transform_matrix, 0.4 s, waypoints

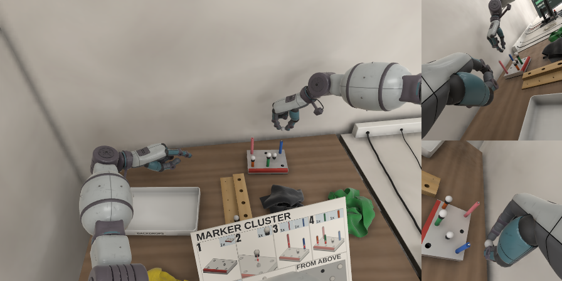R 887 -219 148, 13 -6 -99, 55 83 3, 5, tips 20 39 153, 24 74 155, 9 56 80. L 824 250 120, 16 -47 -87, -27 83 -49, 0, tips 44 -96 117, 40 -136 150, 8 -50 80. Base. Camera 28 240 931, 73 -14 -66, -24 -97 -6
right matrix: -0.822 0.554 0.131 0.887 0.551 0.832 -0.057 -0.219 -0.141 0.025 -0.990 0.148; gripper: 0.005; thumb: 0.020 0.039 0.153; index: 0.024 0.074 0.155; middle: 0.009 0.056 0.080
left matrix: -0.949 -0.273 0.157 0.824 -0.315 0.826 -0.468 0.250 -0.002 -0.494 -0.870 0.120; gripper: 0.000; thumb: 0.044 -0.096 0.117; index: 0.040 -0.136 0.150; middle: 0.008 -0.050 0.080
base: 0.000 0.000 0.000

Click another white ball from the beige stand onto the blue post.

right matrix: -0.716 0.698 -0.008 0.873 0.698 0.716 -0.008 -0.217 0.000 -0.012 -1.000 0.154; gripper: 0.000; thumb: 0.020 0.043 0.152; index: 0.024 0.069 0.154; middle: 0.009 0.054 0.084
left thumb: 0.044 -0.095 0.117
